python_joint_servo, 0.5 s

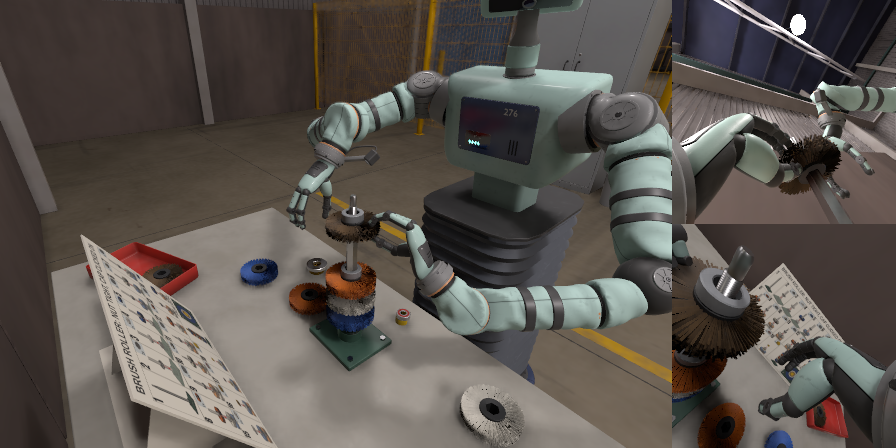R joints 66 42 -44 107 76 -111 94, 552 -108 256, 3 0 -100, 100 7 3, 52, tips 13 7 104, 20 71 105, 5 72 105. L joints 40 37 -46 85 5 58 21, 520 38 281, 36 -93 0, 0 0 -100, 17, tips 13 -23 104, 20 -53 105, 6 -53 104. Torso joints 236. Base. Camera 922 432 585, -55 -69 -46, -78 62 0
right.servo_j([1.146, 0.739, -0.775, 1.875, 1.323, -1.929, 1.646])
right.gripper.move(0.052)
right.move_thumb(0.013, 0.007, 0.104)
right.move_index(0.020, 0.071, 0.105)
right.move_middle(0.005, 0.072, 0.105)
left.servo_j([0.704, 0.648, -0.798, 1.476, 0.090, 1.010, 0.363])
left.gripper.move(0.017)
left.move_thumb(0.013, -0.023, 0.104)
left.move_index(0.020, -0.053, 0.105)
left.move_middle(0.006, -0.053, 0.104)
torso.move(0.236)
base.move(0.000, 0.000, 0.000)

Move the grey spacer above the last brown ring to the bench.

right.servo_j([1.483, 0.592, -0.811, 1.734, 1.621, -2.123, 1.784])
left.servo_j([0.704, 0.647, -0.798, 1.476, 0.090, 1.011, 0.362])
left.gripper.move(0.002)
left.move_thumb(0.015, -0.045, 0.096)
left.move_index(0.019, -0.042, 0.101)
left.move_middle(0.005, -0.043, 0.100)
